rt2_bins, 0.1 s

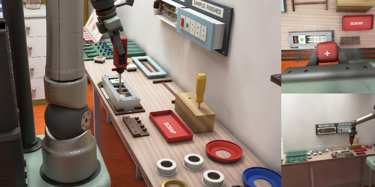R 267 352 244, 31 2 -95, 7 -100 1, 42. Base. Camera -52 -848 619, 29 87 -40, 95 -31 3

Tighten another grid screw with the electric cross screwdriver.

0 128 142 130 127 128 126 189 128 128 128
